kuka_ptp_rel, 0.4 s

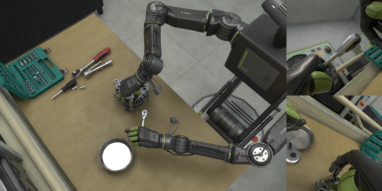R joints 92 56 -86 106 57 -82 72, 546 -285 896, 2 1 -100, 94 -35 2, 20, tips 15 29 124, 24 64 125, 7 64 125, -10 41 66, -21 39 60. L joints 71 6 -87 61 99 20 -29, 664 -166 905, 63 -63 -46, -30 35 -89, 0, tips 24 -67 106, 21 -45 62, 6 -40 64, -10 -39 62, -18 -34 50. Torso joints 298. Camera 855 181 1968, -30 -37 -88, -76 65 -1

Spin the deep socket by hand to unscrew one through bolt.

R: PTP_REL {A1 -1.18, A2 -11.06, A3 1.33, A4 -8.45, A5 -1.41, A6 -22.57, A7 29.79}
R: GRIP(20.5)
L: PTP_REL {A1 -0.02, A2 -0.02, A3 0.06, A4 0.11, A5 0.28, A6 -0.02, A7 -0.42}
